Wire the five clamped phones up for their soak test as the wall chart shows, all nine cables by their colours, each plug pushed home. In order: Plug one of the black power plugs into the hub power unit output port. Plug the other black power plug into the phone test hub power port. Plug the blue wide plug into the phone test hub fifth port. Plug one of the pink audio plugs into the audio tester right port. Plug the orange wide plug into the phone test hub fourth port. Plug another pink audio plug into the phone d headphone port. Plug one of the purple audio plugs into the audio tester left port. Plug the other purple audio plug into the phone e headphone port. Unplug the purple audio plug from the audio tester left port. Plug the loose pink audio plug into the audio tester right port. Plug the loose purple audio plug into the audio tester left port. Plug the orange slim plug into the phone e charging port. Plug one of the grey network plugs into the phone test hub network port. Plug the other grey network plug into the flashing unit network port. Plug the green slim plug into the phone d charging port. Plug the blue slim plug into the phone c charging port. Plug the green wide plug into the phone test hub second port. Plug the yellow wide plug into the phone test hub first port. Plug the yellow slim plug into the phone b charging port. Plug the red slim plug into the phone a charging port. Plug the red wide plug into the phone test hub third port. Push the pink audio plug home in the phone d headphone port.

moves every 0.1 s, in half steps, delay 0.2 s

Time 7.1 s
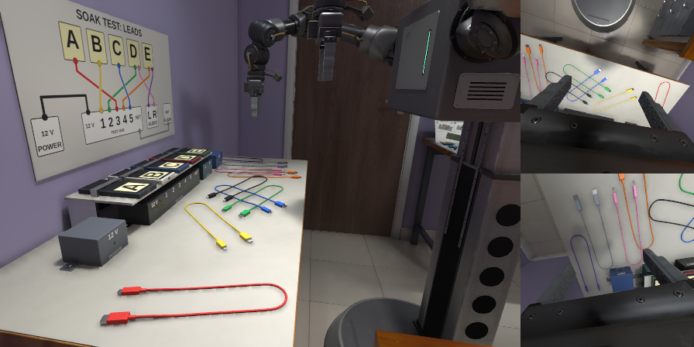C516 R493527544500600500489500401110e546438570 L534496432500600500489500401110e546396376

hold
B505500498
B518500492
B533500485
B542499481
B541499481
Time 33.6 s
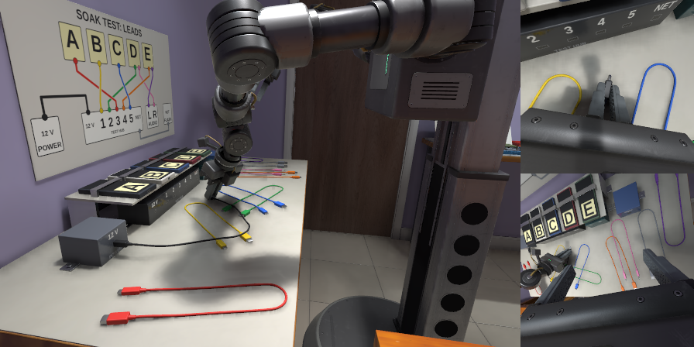C516 R492508533457588478515531594110e557431595 L461576454461586532564500577010e489483377

L495440482500492500500e497448488
L486432459498480499500e499442478
L475442428499470497500e505448459
L468464405501464498500
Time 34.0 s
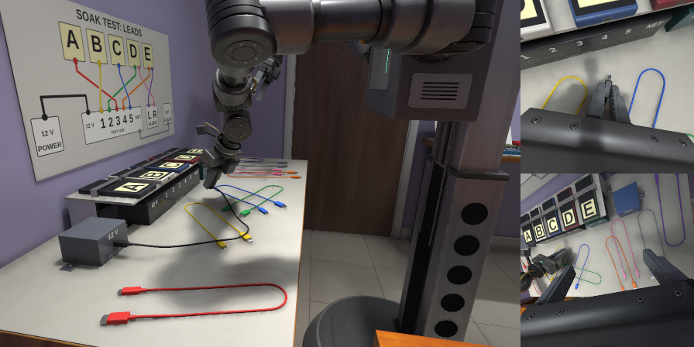C516 R492508533457588478515531594110e557431595 L460565450459586530559500581010e489474374

L464488390500460500500
L461498386500458500500
L459512394498462499500
L459530405498466499500
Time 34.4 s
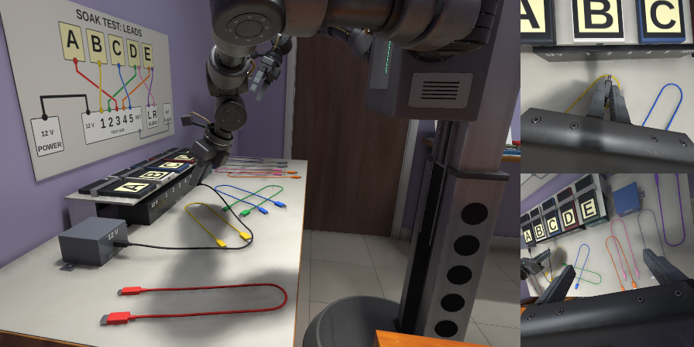C516 R492508533457588478515531594110e557431595 L453561429453586518536500593010e492470362

L465542432500474500500
L471544461499484502500
L482540486e497518512
L487532499500498500500e496516514
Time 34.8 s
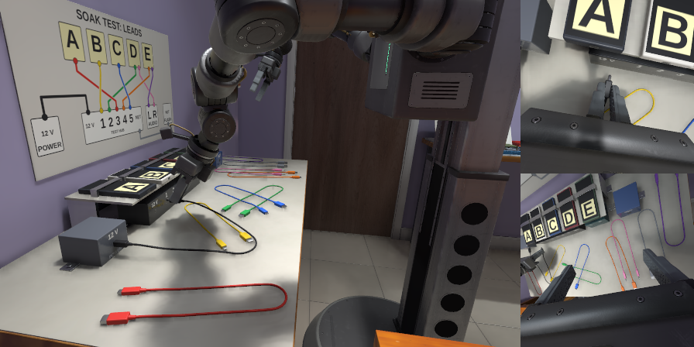C516 R492508533457588478515531594110e557431595 L445569415451587509518500598010e494475357

L493520501
hold
hold
hold
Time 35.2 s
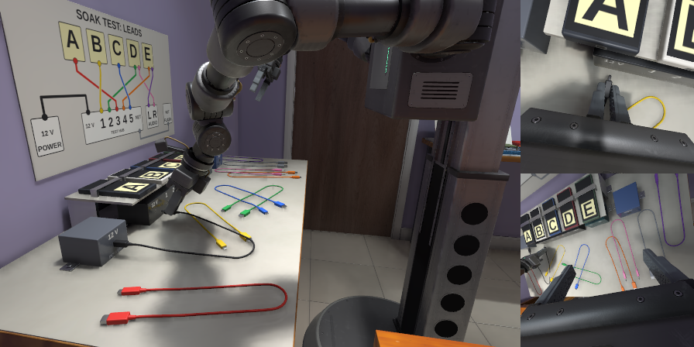C516 R492508533457588478515531594110e557431595 L444572415451587509517500599010e494477358

hold
L495500502
L490500502
L488500503
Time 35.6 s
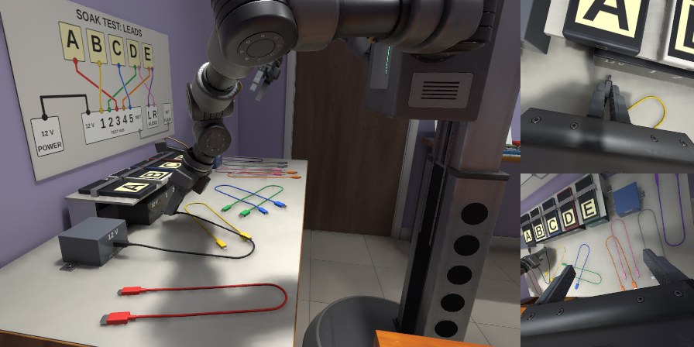C516 R492508533457588478515531594110e557431595 L444572415451587509517500599010e494477358

L488500503
L486500502
L488500503
L488498503
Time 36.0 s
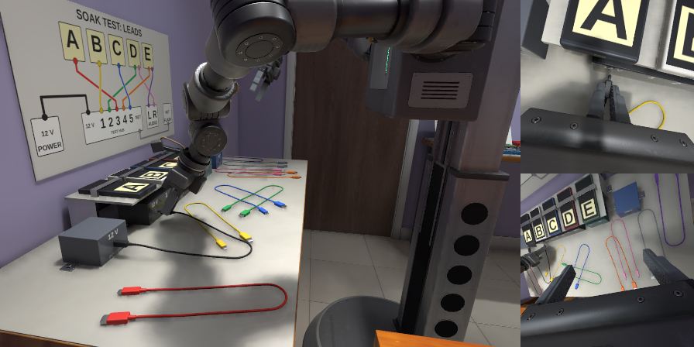C516 R492508533457588478515531594110e557431595 L441572415451587509517500599010e493477360

L488498503499500502500
L483500503
L481500503
L479500504
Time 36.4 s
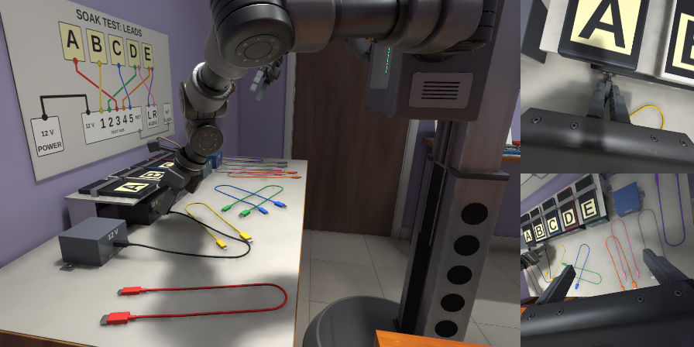C516 R492508533457588478515531594110e557431595 L439572415451587508517501598010e493477361

L476500505
hold
L481500503
hold
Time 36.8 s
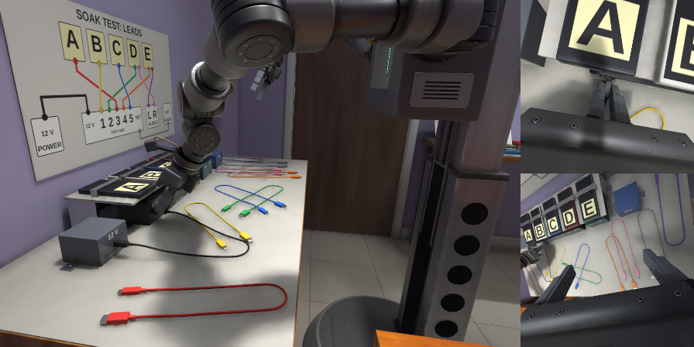C516 R493508533457588478515531594110e557431595 L438572416452587508517501598010e493478362

hold
R499518473502482501460 L493500501
R502534446504464502460 L500500500501498503510
R506546428506450501460 L500500500501500503506
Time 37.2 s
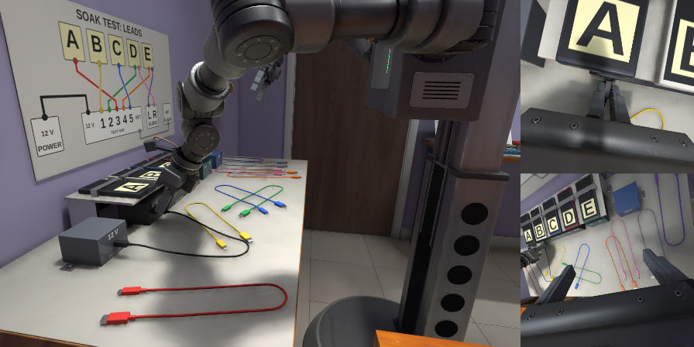C516 R493509531457587477512530595110e557431595 L438572416451587508517501598010e493478362

R509546421507444503460 L502498501
R511546422507442505460 L507488499
R512544422507442505460e447522466 L516472498
R511544426506440507462e449520462 L522452494
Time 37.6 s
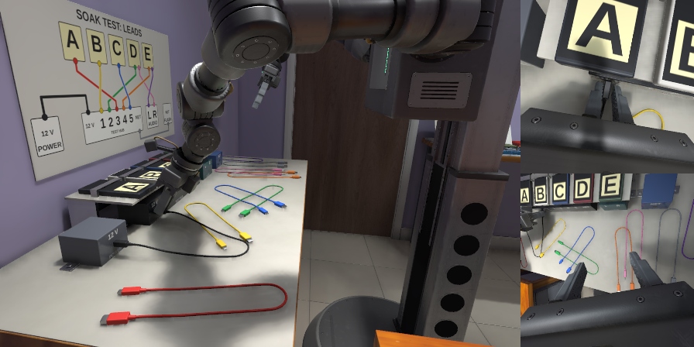C516 R494518516466588467476526594063e546436590 L438572416451587508517500598016e493477361

R510542428504440506500 L527434494503500499500
R511540431504442506500 L527414499506500496500
R511540431504442506500 L526400501510500493500e517432466
R510540432503442508500 L533396504513500490500e519430467
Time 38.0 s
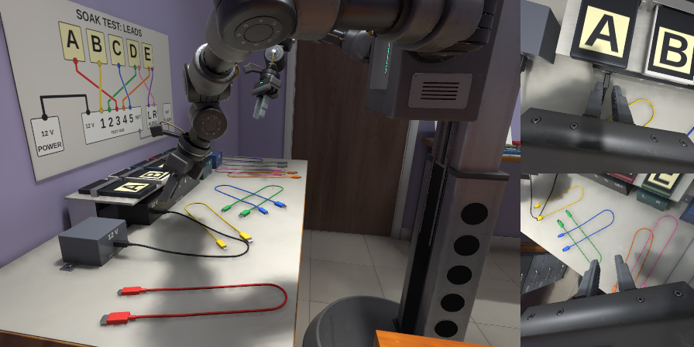C516 R496527501478589459439521577025e535440582 L443559415451587510517498598016e495469356

R510540432500440509500 L546396505516500489500e527432459
R511540435500440509500 L558402506516500489500
R512540433500440509500 L564404509516500489500
R512540433500442509500 L566406509516502489500
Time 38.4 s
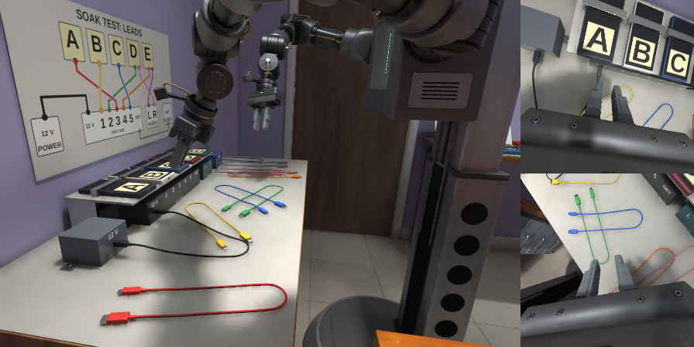C516 R498535488492588454412516546025e526446572 L452539416456588519517488598016e500456348

R511540435499442508500e459520429 L565406507516502489500
R512542433497440507500e461522426 L565404507516500489500
R512542433497440507500 L565406507516500489500
R511542431497442507500 L560414507512502492500
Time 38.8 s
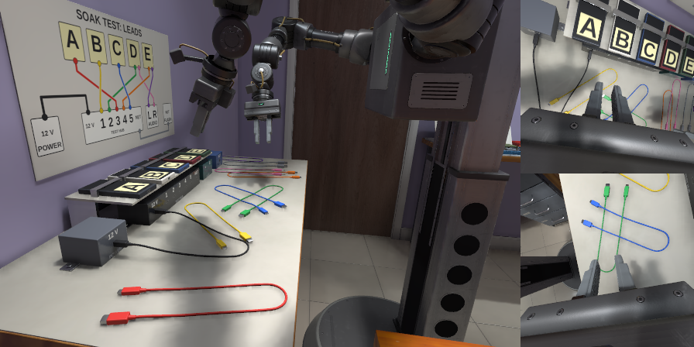C516 R500544475506588453401510507025e517451558 L464520417462588529516476596016e507447340

R510542432497442507500 L550428505508502492500
R513546431495442507500 L531456503504500495500
R513550431493442506500
R517556433493442506500
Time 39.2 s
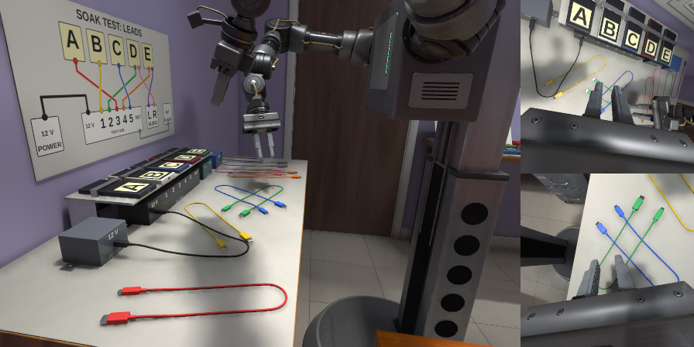C516 R503552461521588456406506466025e511457540 L474506418466587534516469594016e513440336

R518558440493446506500
R520552454496460505500
R517540472497478503500
R509522491
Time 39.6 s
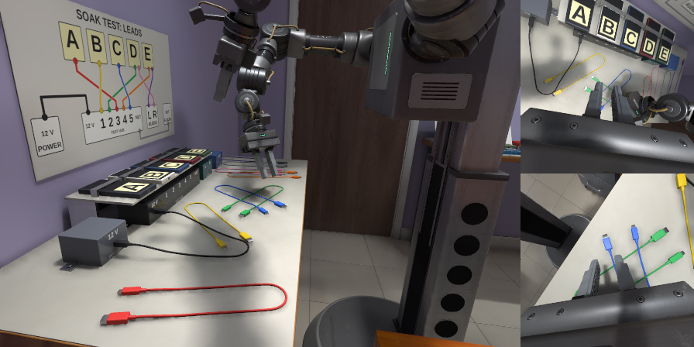C516 R506563449533587462424501435025e508464522 L474506418466588534515469594016e513440336

R504508500
hold
R500500500
hold
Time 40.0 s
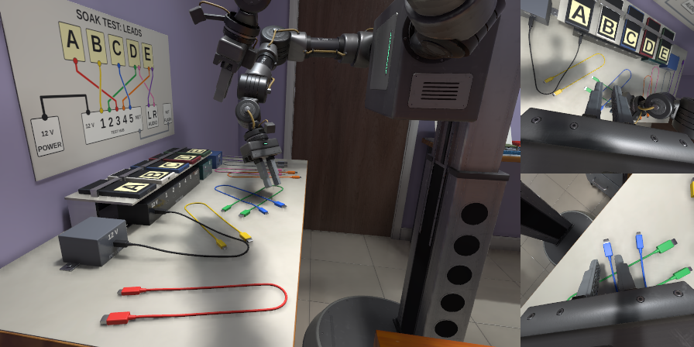C516 R507566447534586463426500432025e508467520 L474506419466588534515469594016e513440336

R502506496
R507520490e499524493
R512532483e498536486
R515540480e499542482
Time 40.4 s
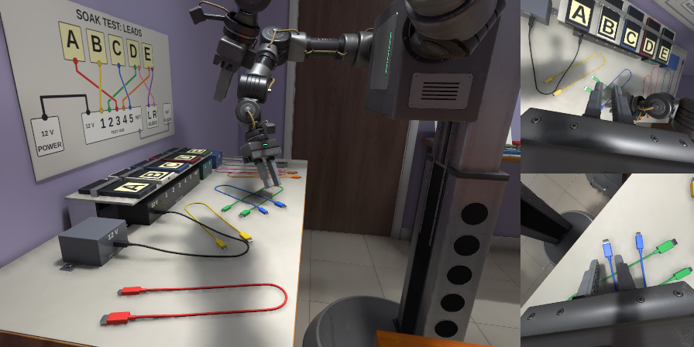C516 R508568447534586463426500433025e508468519 L475506418466588534515469594016e513440336

R514538482502498501500e503534479
R512530488e503532488
R509520491e502528495 L500498500
R505514493e504524502
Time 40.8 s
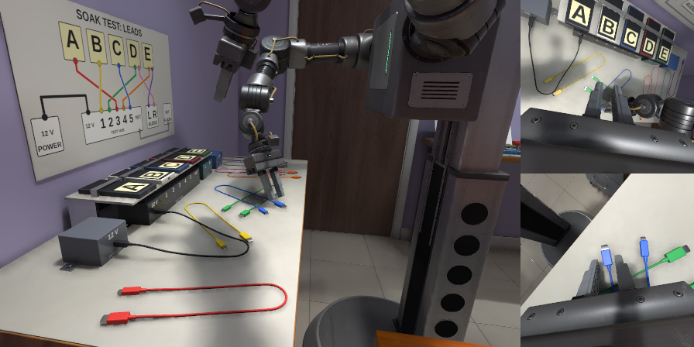C516 R511575443534587464427500432025e508476515 L475506418466588534515469594016e513440336

R504512495
R503506499
hold
hold
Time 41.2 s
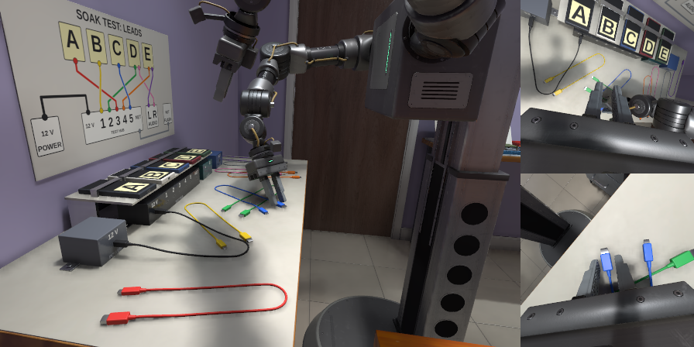C516 R511578442534587464427500432025e509479515 L474506418466588534515469594016e513440336

hold
R500500500500500500475
hold
hold
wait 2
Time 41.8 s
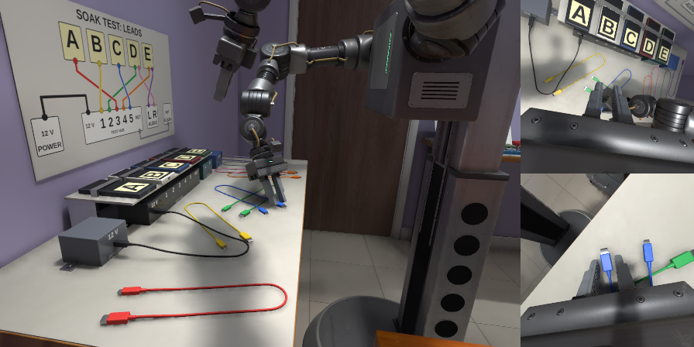C516 R511578442534587464427500432016e509479515 L474506418466588534515469594016e513440336

hold
R502498501
R502488501
R500476500500502500500
R496462500500508500500
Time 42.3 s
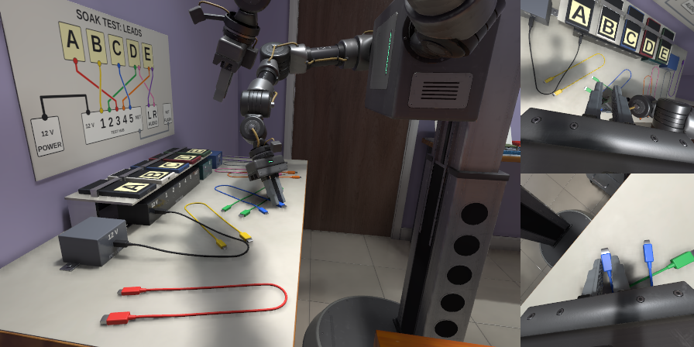C516 R512577442534587464427500432015e509479515 L474506418466588534515469594016e513440336

R493450501498518499500
R485444504498536499500
R475446507500550500500
R462458512500558500500
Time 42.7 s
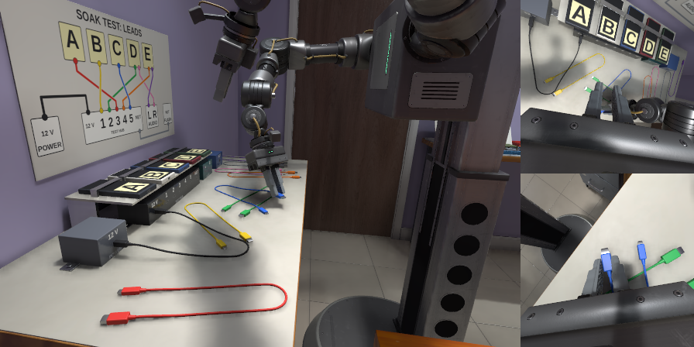C516 R510568442529587459419500442015e508474522 L474506418466587535515469594016e513440336

R453472517500560500500
R448484519498560499500
R447490520500560500500
R446494522500560500500
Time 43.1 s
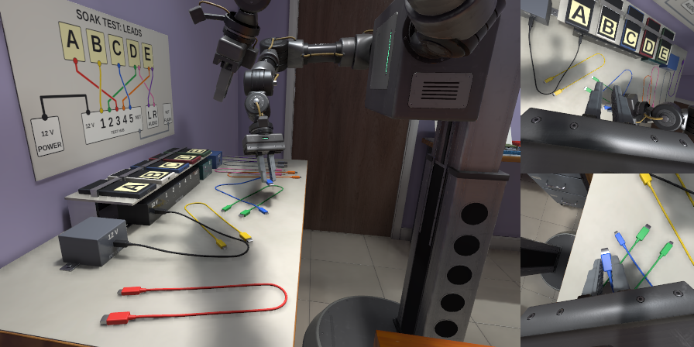C516 R501561445511587451402500479015e509473533 L474506418466588534515469594016e513440336

R446496522500560500500
R446500522500560500500
R448500523500560500500
R448500523500560500500
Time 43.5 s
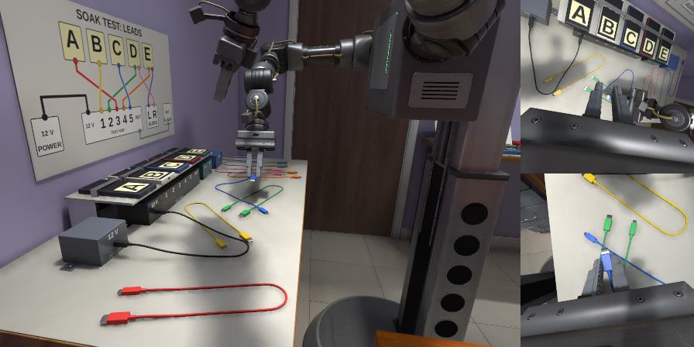C516 R490561450490587451402501521015e510476539 L474506418466588534515469594016e513440336

R449500526502560501500
R449500526502560501500e497496492
R449500526501560503500
R449500526499560502500
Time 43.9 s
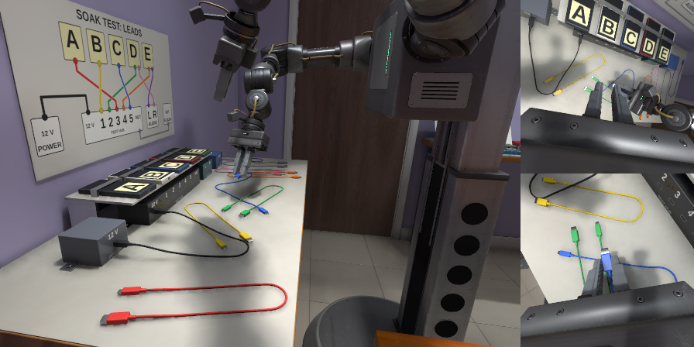C516 R480561454471587459419501559015e510477539 L474506418466588534515469594016e513440336

R451500526500560500500
R449502530500560500500
R449502530502560501500
R450506528502560501500
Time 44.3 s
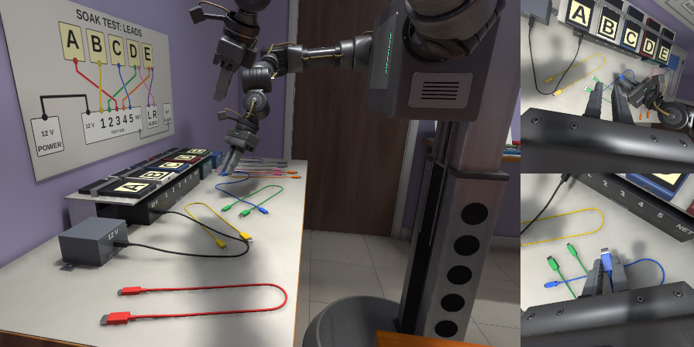C516 R470561460457587474449501586015e509478535 L474506418466588534515469594016e513440336

R450512528502560501500
R452520529500560500500
R456526526500558500500
R465534520500550500500
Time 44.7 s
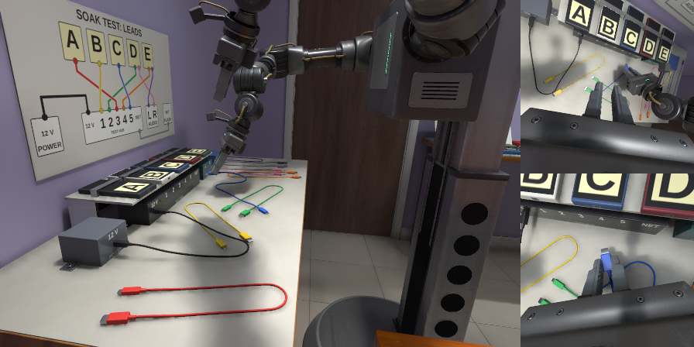C516 R460563466450587494489500599015e509481525 L474506418466588534515469594016e513440336

R475538513502538501500
R483534508502522501500
R489526504
R495516502
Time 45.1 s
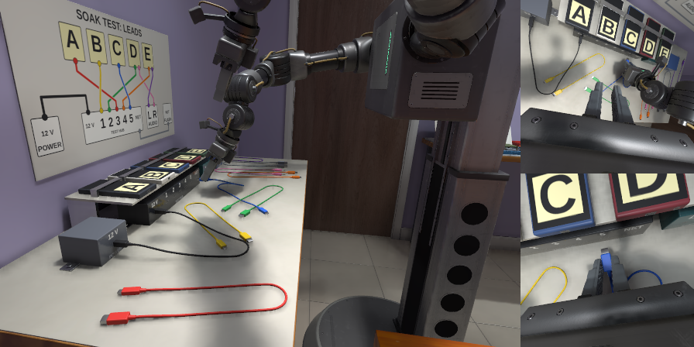C516 R454571469451587509517499599015e510487516 L474506418466588534515469594016e513440336

R497506501
hold
hold
hold
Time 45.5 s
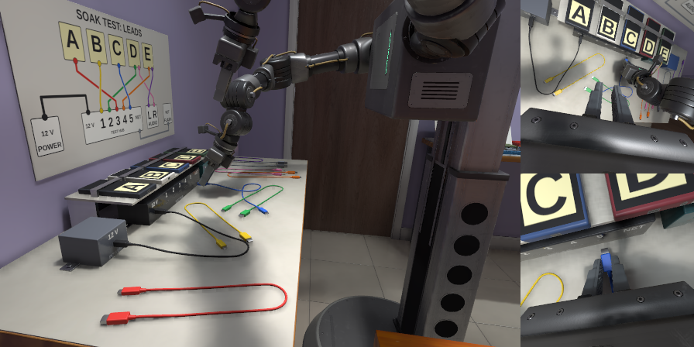C516 R453572469451587509517500599015e510488515 L474506418466588534515469594016e513440336

R496498500
R491496500498500499500
R487496501
R486498502
R487500501
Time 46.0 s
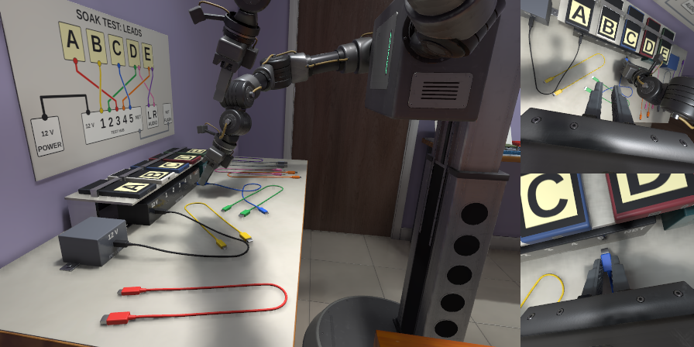C516 R452572469451587508517500599015e510488515 L474506418466588534515469594016e513440336

R487500501
R488500503
R488498503
R483498503
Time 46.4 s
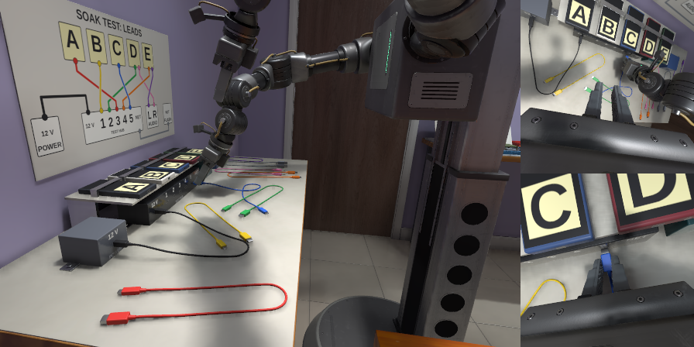C516 R450572469451587508517500599015e510488514 L474506418466588534515469594016e513440336

R481498503
R477498503
R476498505
R476498505
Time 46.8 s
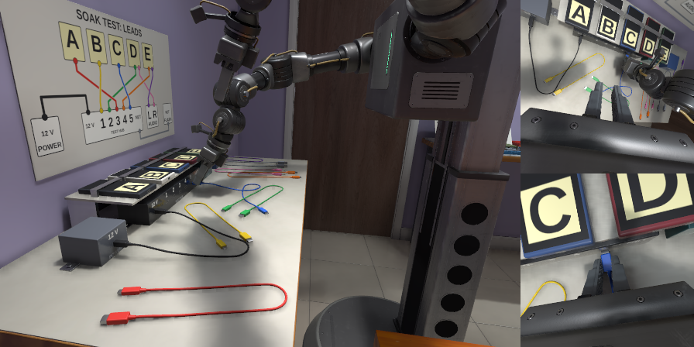C516 R449572470453588508517500599015e510488512 L475505418466587534515469594016e513440336

hold
hold
hold
hold
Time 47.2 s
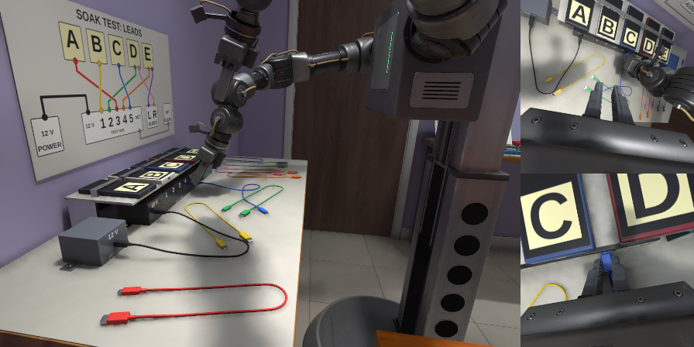C516 R448572470453588508517500599015e510488512 L475505418466587534515469594016e513440336

R491498500
R498498499499500506510
R500498500499500506506
hold
hold
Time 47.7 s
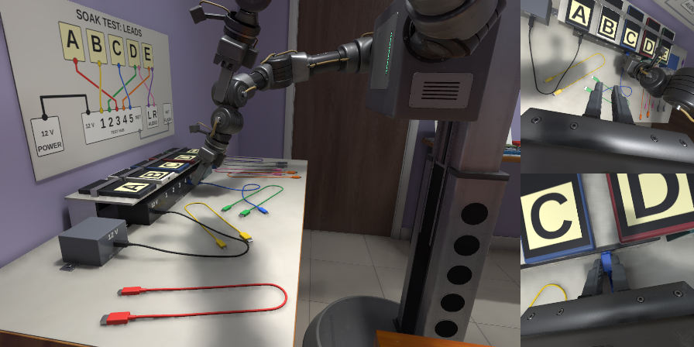C516 R447572470452587508517500599024e510488513 L474506418466588534515469594016e513440336

R502496501
R507488499
R516476498500502500497
R529462504501508498500
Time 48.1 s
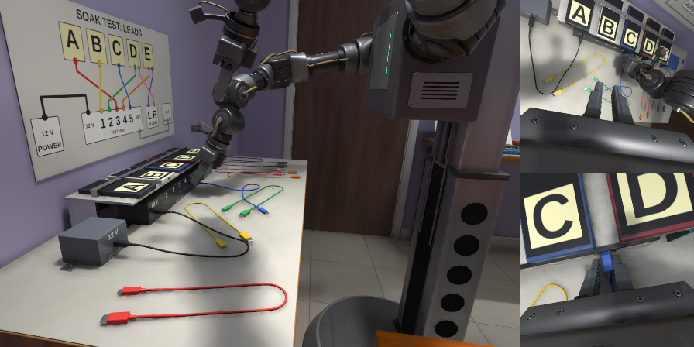C516 R448571470450587508517501599021e510487514 L474506418466587534515469594016e513440336

R538456513501518498500
R543462526500534500500e496472494
R544474535500550500500e498470475
R540486542500558500500e500472461
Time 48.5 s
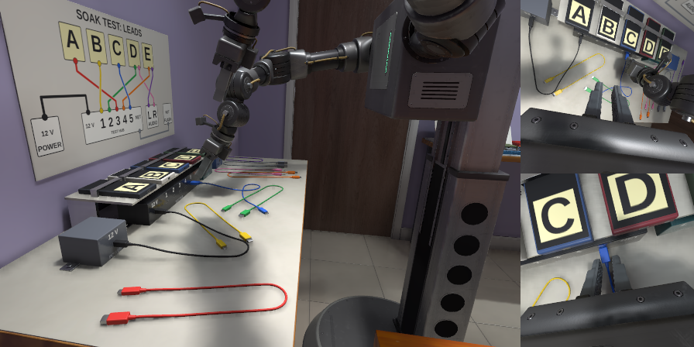C516 R455563472452587513528501596018e509483515 L475506418466588534515469594016e513440336

R539492541501560498500e502472457
R538498543501562498500e503468458
R538496543501562498500e503466453
R539496541503562499500e507468459
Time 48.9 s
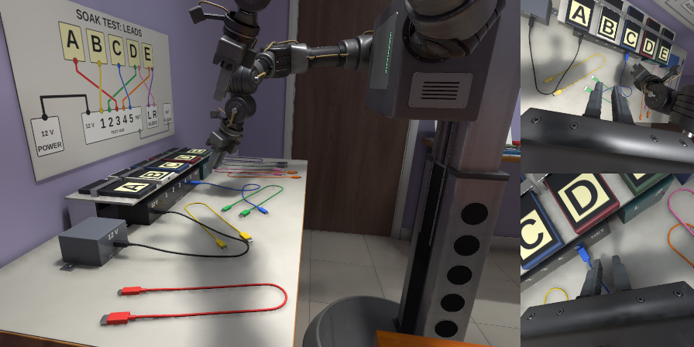C516 R461562479460587529560501580018e509477509 L474506418466588534515469594016e513440336

R539496541502562501500e505470463 Le502498501
R538496539500562500500e505472469
R537496536500560500500e504478476
R537498536501560498500e504488480
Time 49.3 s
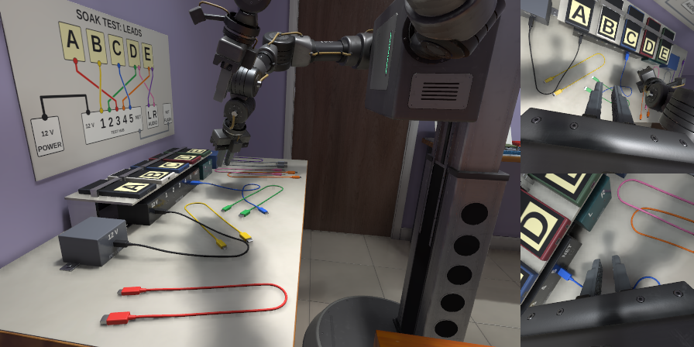C516 R469561487475586544587501548018e510470502 L474506418466588534515469594016e513439336

R537498534501560498500e501490487
R536496533501560498500e501492494
R536496531500560500500e498496505
R536498531500560500500e495494511
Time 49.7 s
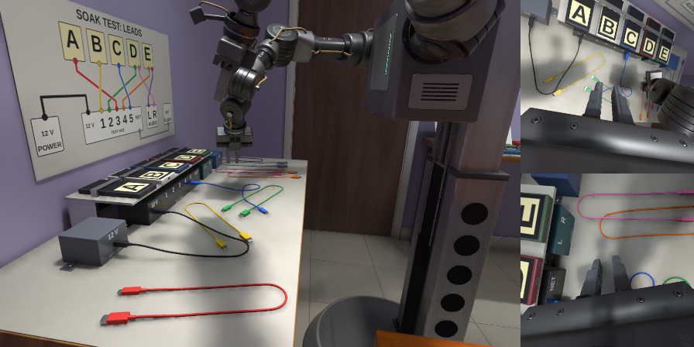C516 R476560494495587550600500509018e511468499 L474506418466588534515469594016e513440336

R536498531500560500500e495490517
R536498531500560500500e497490523
R537498530498560499500e496488533
R535498529499560497500e492486538
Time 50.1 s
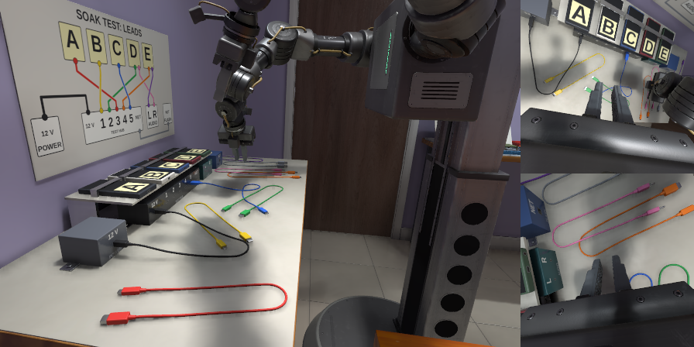C516 R484560500516587547595501467018e510466503 L474506418466588534515469594016e513440336

R535498529501558498500e492486547
R535498529500558500500e495488557
R536496527500560500500e494482567
R536498527500560500500e496488579
